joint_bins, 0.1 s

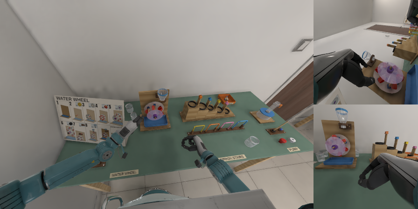R joints -23 24 -11 110 1 -13 63, 376 -199 841, 43 57 -70, 90 -37 24, 8, tips 15 28 124, 16 57 125, 7 45 63. L joints 30 39 -69 96 -120 -29 134, 479 50 959, 80 -44 -40, -8 59 -81, 24, tips 16 -19 125, 15 -74 125, 6 -44 74. Torso joints 388. Base. Head -6 46. Camera 123 -8 1446, 69 -7 -72, -10 -99 0

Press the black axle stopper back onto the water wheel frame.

131 128 125 123 122 140 122 0 128 128 128 128 128 128 128 128 128 128 128 128 128 128 128 128 64 128 128 128 128 128 128 128 128 128 128 128 128 128 128 128
